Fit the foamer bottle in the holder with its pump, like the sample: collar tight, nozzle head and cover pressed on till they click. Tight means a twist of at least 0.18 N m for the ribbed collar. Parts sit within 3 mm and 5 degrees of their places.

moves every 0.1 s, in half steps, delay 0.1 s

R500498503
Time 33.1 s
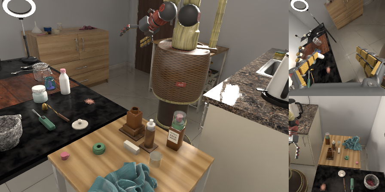C528 R489553524439560551579540547132e558422534

B503496500
B510485500
B519472500
B526462499
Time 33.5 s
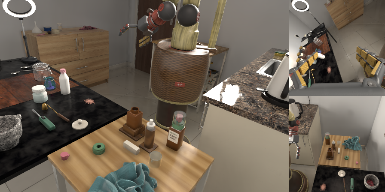C528 R484553522438560551578540548132e551422531

B528459499
B526462499
B519472500
B509486500
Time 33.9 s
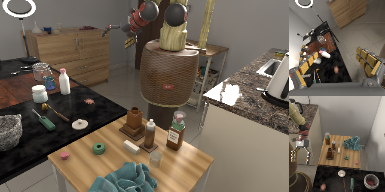C528 R466554512439560552579539547132e537422523

hold
hold
hold
hold
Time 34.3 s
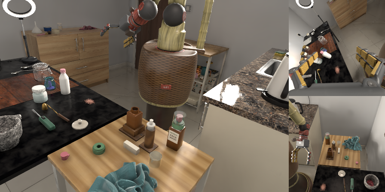C528 R467553513439560551578540547132e534422522

hold
hold
hold
hold
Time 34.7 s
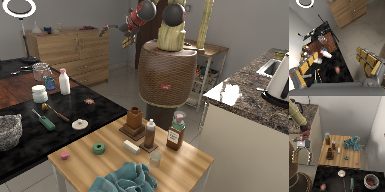C528 R465554512439560552579540547132e534422522

R503496503
R503498500500500500460
R511504483501492499460
R525510460501480496460
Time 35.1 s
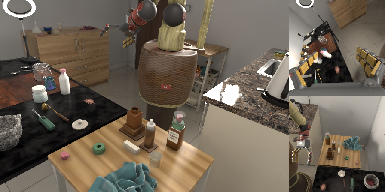C528 R466554510438560551578539549132e534422521

R542516433503466491500
R556520410504456490500
R563524400505450489500
R564526395507448487500
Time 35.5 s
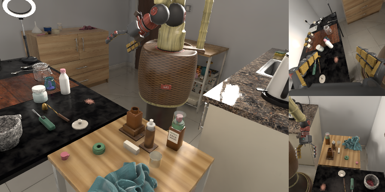C528 R476558495430562536565534568132e538423518

R563526394507450487460
R563526394507450490460
R563526394507448490460
R564526395510448490460
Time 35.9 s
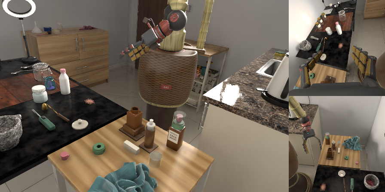C528 R491565469425566510533523591099e546426509

R564524395511448491460
R564524392510448493460
R564524392510450493461
R563526394511450494500
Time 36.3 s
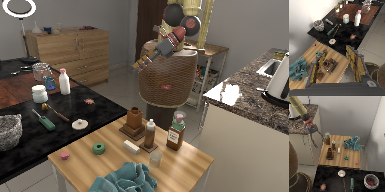C528 R505570446428569489498514599063e552429500

R563526394511448497500
R564526395511448497500
R564524398510448498500
R561522401510450498500
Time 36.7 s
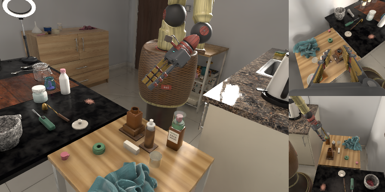C528 R518576426435571473467506594042e556433494

R549516420508460500500
R533510443506472500500
R516504469503482500500
hold
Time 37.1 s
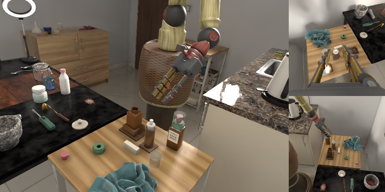C528 R528580411443573462444499583042e559437487

hold
hold
hold
hold
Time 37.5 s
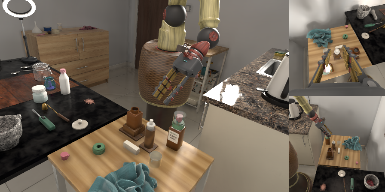C528 R528580410444573461442499582042e558437487

hold
R496494502
hold
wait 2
R487520496
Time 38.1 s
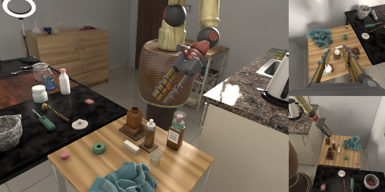C528 R528579410444573461442500582042e558437487

R477544489
R473560485499500499500
R473560482
R476550488
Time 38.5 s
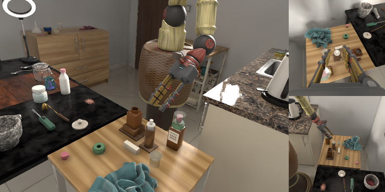C528 R524588407444573461443500582042e557443481

R483540495500500500484
R489532497
R490526496
R493514499
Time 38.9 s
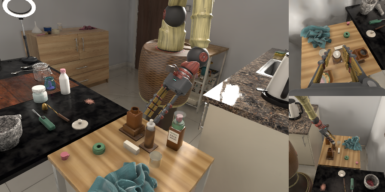C528 R520599405444573461443500582041e555453473

hold
hold
R500496503499500499483
hold
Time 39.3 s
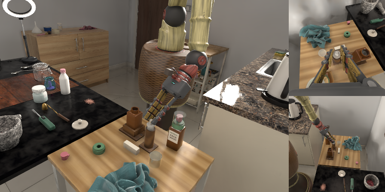C528 R519600405444573461443500582025e555453473

hold
hold
hold
hold
